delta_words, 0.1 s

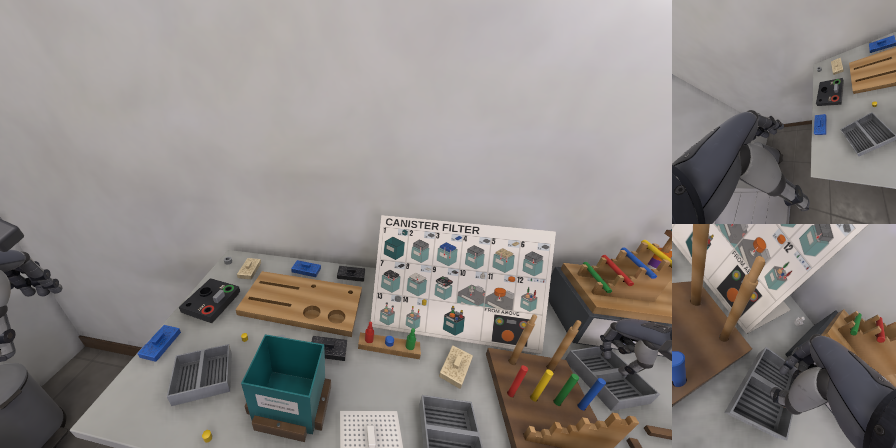R 598 570 387, 0 100 0, -15 0 99, 11, tips 15 28 125, 15 65 125, 6 44 74, -10 40 66, -21 40 60. L -426 316 285, 0 100 0, 32 0 -95, 96, tips 15 12 123, 21 -106 124, 4 -106 125, -13 -107 122, -28 -104 102. Base. Head -19 31. Camera 642, 0 51 86, 100 0 0

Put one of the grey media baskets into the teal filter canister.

R left 1 down 12 open 1t500499500i500501500m500500500r500500500l500500500 L right 0 B500500500
